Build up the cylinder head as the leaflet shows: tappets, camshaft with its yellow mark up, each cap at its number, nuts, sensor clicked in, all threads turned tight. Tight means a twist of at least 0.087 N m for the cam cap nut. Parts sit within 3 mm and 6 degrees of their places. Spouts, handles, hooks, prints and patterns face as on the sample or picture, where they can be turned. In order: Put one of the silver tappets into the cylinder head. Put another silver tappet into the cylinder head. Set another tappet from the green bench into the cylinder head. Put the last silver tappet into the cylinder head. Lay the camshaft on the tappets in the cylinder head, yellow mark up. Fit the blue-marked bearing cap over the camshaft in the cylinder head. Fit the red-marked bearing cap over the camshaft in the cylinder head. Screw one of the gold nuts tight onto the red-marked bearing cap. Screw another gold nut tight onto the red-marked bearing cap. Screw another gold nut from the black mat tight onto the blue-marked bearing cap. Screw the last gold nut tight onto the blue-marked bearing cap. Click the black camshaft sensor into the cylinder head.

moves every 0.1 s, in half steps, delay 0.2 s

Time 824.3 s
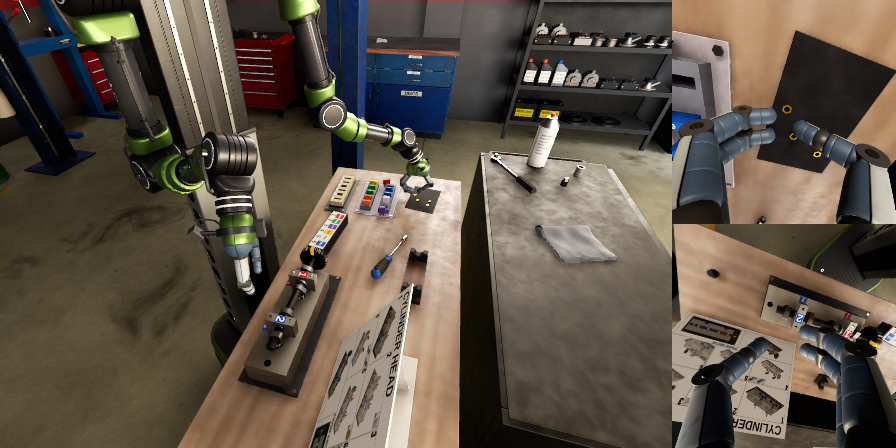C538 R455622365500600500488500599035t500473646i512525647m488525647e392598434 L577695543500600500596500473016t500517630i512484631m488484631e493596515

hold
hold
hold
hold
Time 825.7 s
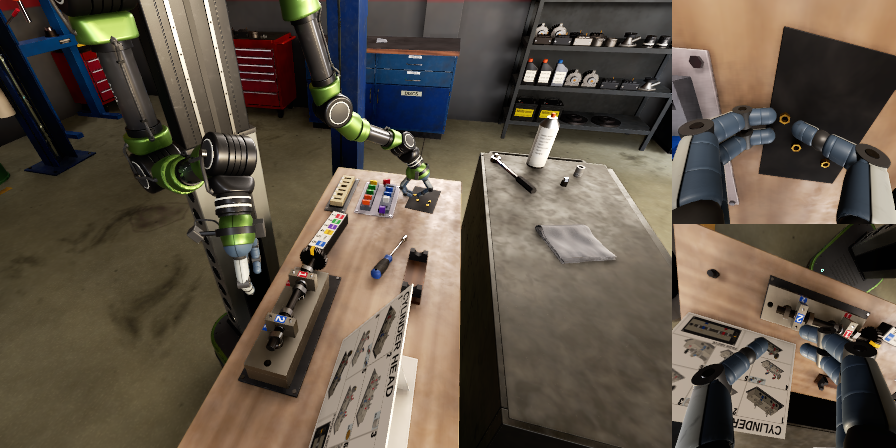C538 R454622364500600500488500599035t500473646i512525647m488525647e392598434 L578698543500600500595500469015t500516629i512484631m488484631e496595517

hold
Li500505500m500505500
Lt500496501i500505500m500505500
Lt500496501i500505500m500505500
Lt500496501i500505500m500505500
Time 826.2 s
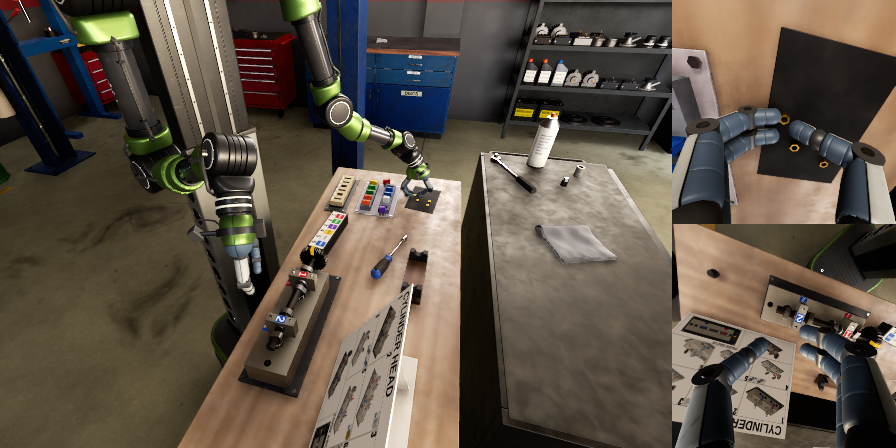C538 R455622364500600500488500599035t500473646i512525647m488525647e392598434 L578698543501600500595499469006t500513629i512489631m488489631e496595517

Li500503500m500505500
Lt500498498i500502498m500501499
Lt500498497i500503497
Lt500498498
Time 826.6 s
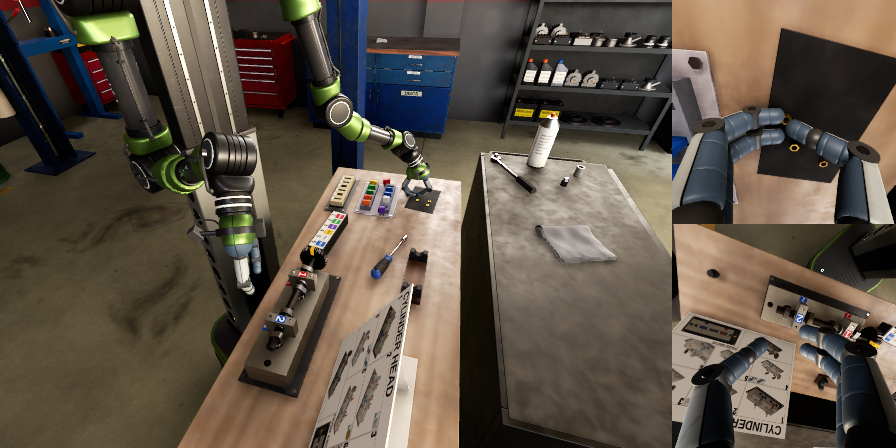C538 R454622364500600500488500599035t500473646i512525647m488525647e392598434 L578698543501600500595499469000t500510630i512492632m488495631e496595517

hold
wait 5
L496500500
L496496500
L496492500
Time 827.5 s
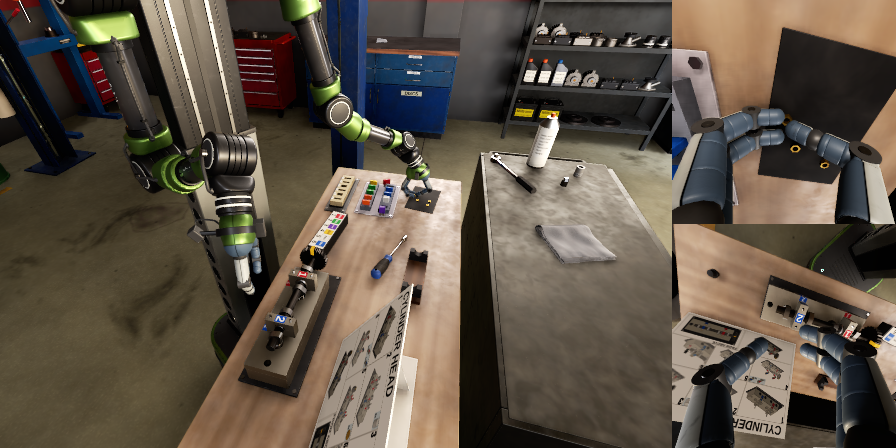C538 R455622365500600500488500599035t500473646i512525647m488525647e392598434 L578699543500600500595500469000t500510628i512492630m488494630e496595517

L496486501
L498484501m500501499
L498482501t500497499i500504498
Lm500502499
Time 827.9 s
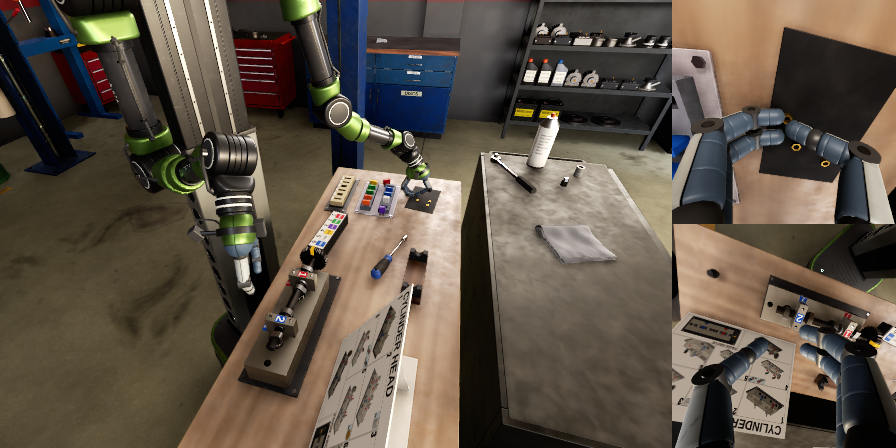C538 R455622365500600500488500599035t500473646i512525647m488525647e392598434 L578697543500600500595500469000t500510628i512492630m488494630e495596516

L496492500t500496498i500505497
Lm500502499
Lt500495497i500506497
Lt500495498
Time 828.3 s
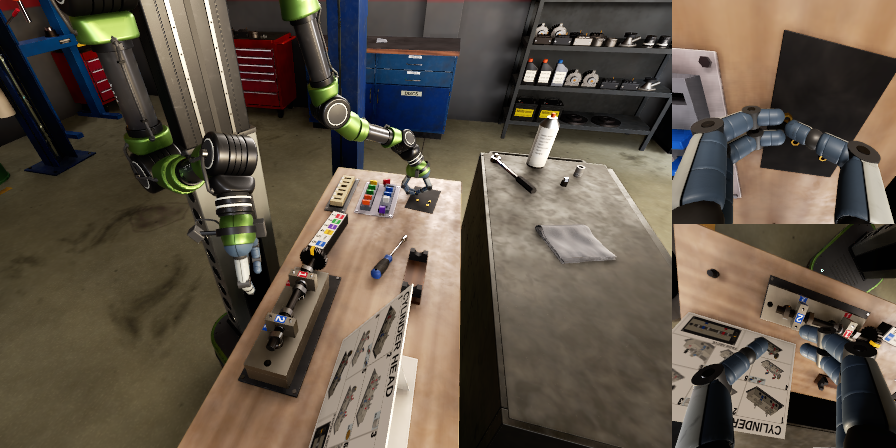C538 R455622365500600500488500599035t500473646i512525647m488525647e392598434 L577696543500600500595500469000t500510629i512492630m488495629e494596516

hold
L498498501m500501500
Li500507496
hold
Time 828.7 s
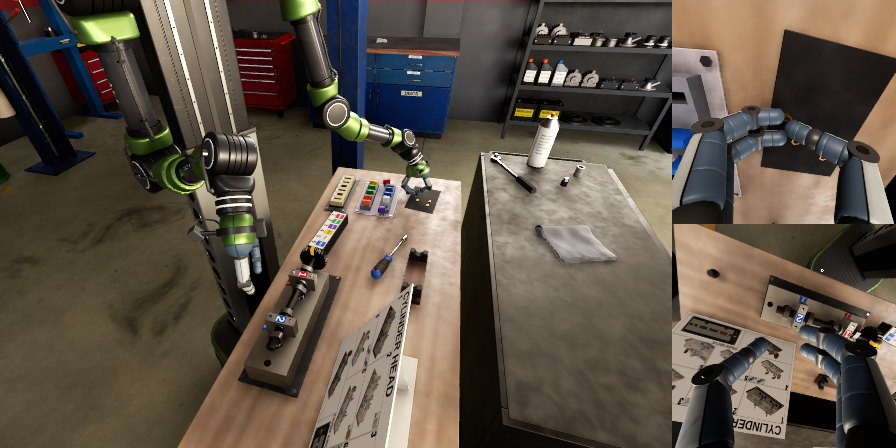C538 R455622365500600500488500599035t500473646i512525647m488525647e392598434 L577696543500600500595500469000t500509629i512491631m488496628e494596516

L496492489500502500500
L493484466500508500500
L488470434500514500500
L485456399500520500500
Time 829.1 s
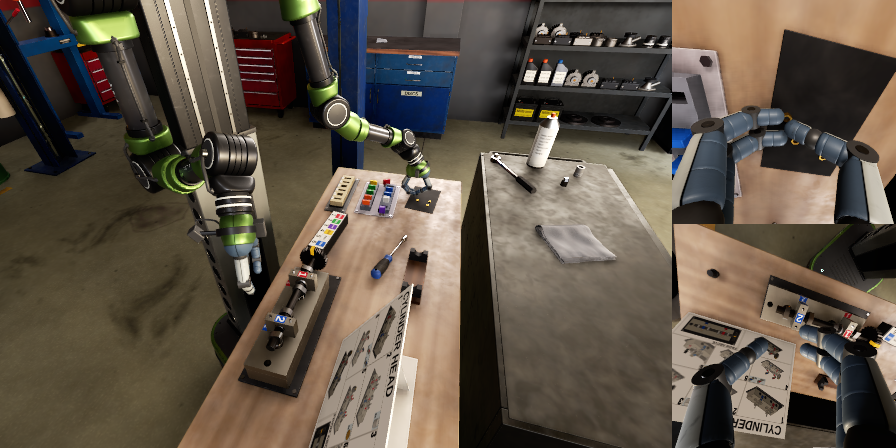C538 R455622365500600500488500599035t500473646i512525647m488525647e392598434 L577695542500600500595500468000t500509629i512491631m488497628e493596515

L479444371500526500500
L474438354500530500500
L473434345500532500500
L472432344498532501500
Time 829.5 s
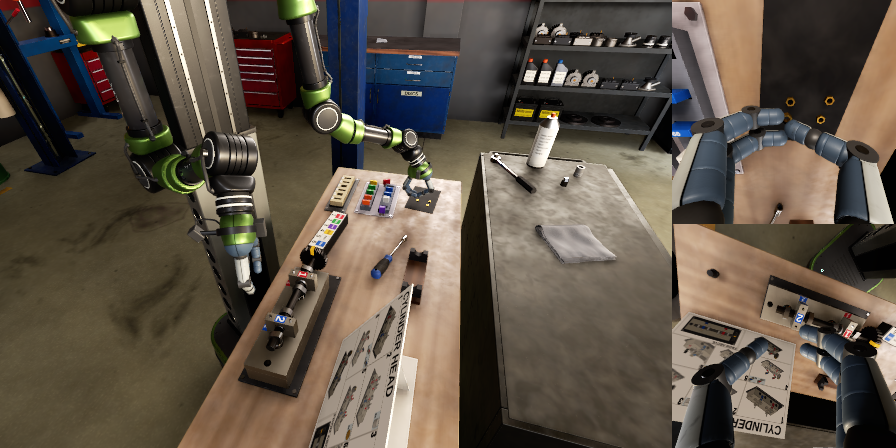C538 R455622365500600500488500599035t500473646i512525647m488525647e392598434 L576689527500600500591500458000t500509629i512491631m488497628e483598509

L474432343497532499500
L474434343498532501500
L472434342498532501500
L470434342498532501500
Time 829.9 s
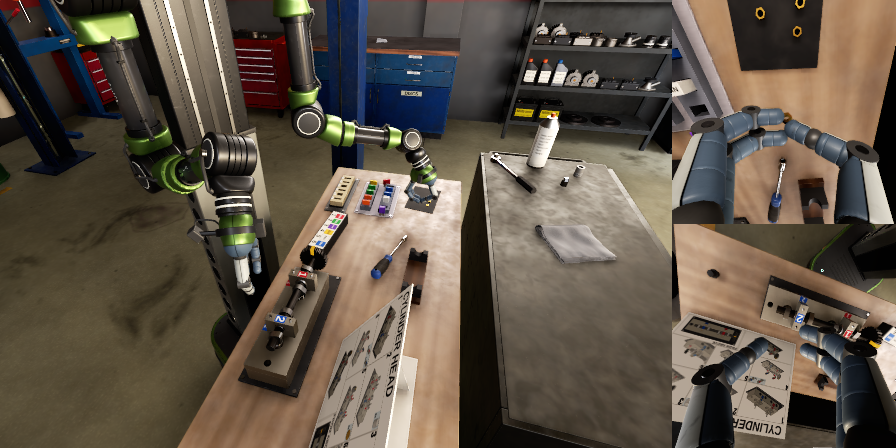C538 R455622364500600500488500599035t500473646i512525647m488525647e392598434 L572678502500600501582500442000t500509629i512491631m488497628e474598506

L461436343498534501500
L450438346498536501500
L432444350498538501500
L414450359498540501500
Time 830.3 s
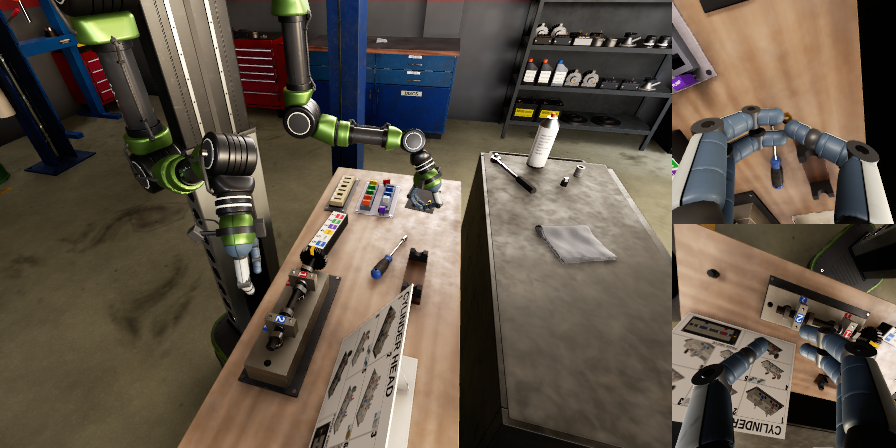C538 R455622364500600500488500599035t500473646i512525647m488525647e392598434 L568668477500600501570501429000t500509629i512491631m488497628e472598507

L397458370498542501500
L380464381498542501500
L364474396498542501500
L352482411498542501500
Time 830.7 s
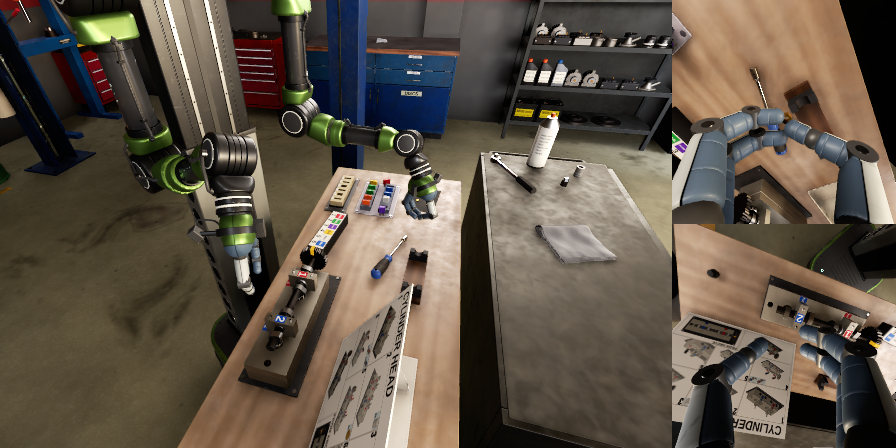C538 R455622364500600500488500599035t500473646i512525647m488525647e392598434 L553660452500600501551501414000t500509629i512491631m488497628e469598510

L345490424496542501500
L340494435496542501500
L336498441499542503500
L333500444499542503500
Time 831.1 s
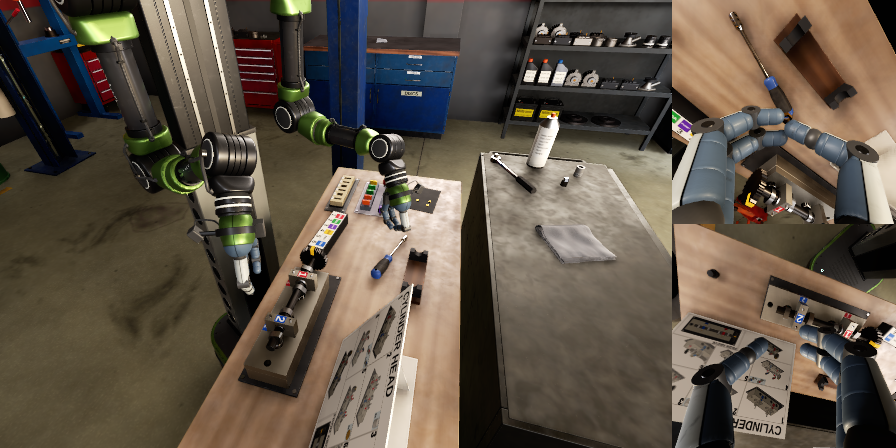C538 R454622364500600500488500599035t500473646i512525647m488525647e392598434 L530657438501600501530500405000t500509629i512491631m488497628e465597518

L333500444499542503500
L333500444499542503500
L333500444499540503500
L334502446499540503500
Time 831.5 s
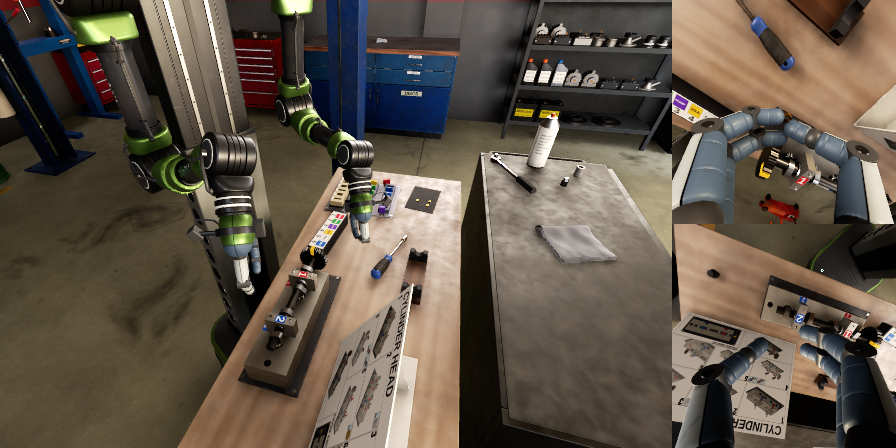C538 R454622364500600500488500599035t500473646i512525647m488525647e392598434 L504657428501600501507501400000t500509629i512491631m488497628e468596524

L336502445499540503500
L339504448499540503500
L361514455499534503500
L398530468499524503500
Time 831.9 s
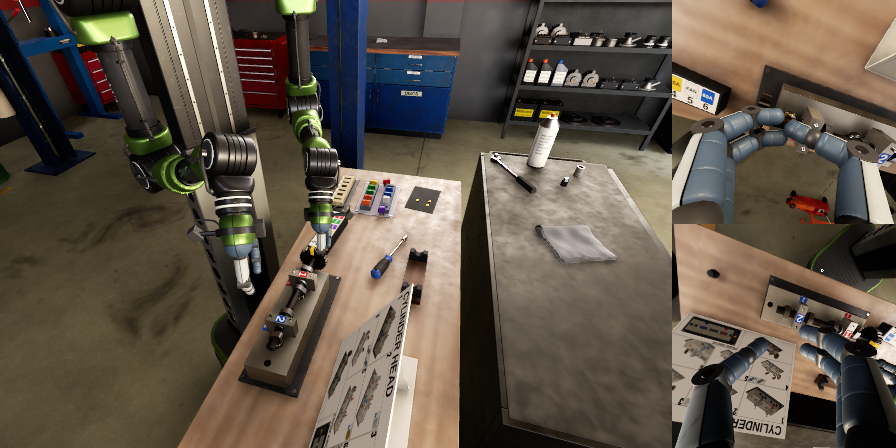C538 R454622364500600500488500599035t500473646i512525647m488525647e392598434 L478657419501600500486501401000t500509629i512491631m488497628e475597522

L439544481499516503500
L469550491
L486542497
L496528500
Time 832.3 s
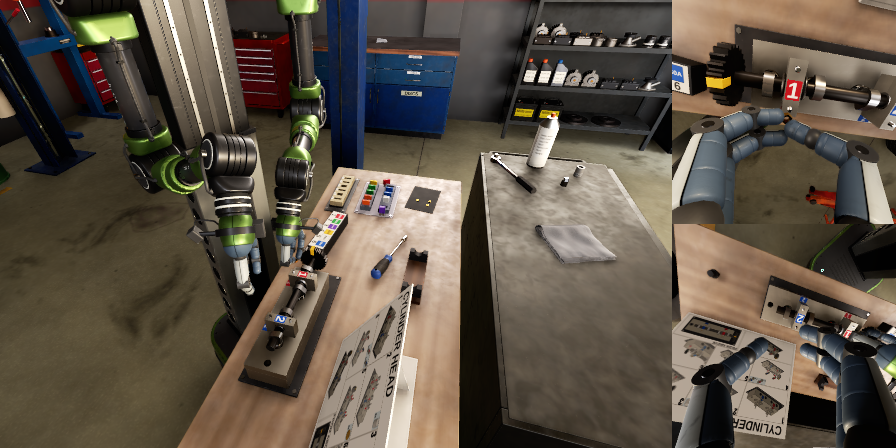C538 R454622364500600500488500599035t500473646i512525647m488525647e392598434 L466662414500600500475500403000t500509629i512491631m488497628e476597517

L498512501
hold
hold
hold
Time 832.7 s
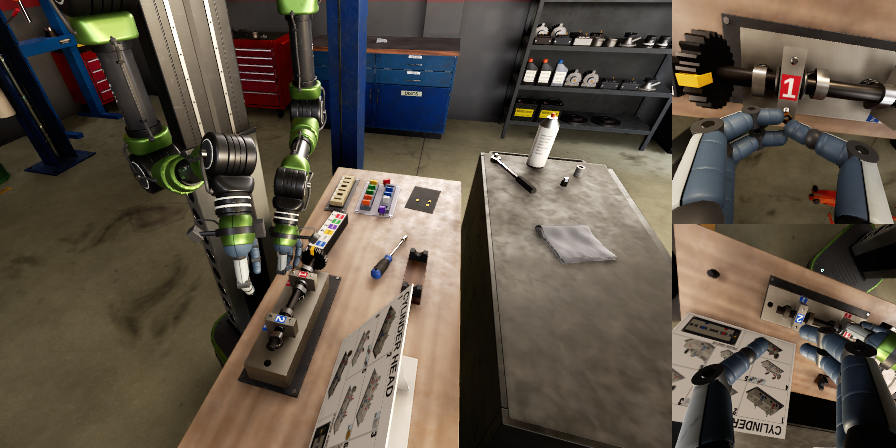C538 R454622364500600500488500599035t500473646i512525647m488525647e392598434 L465666414500600500474500403000t500509629i512491631m488497628e476598516

hold
L501500502
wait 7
L501500502497500503500
hold
L501500504496498506500
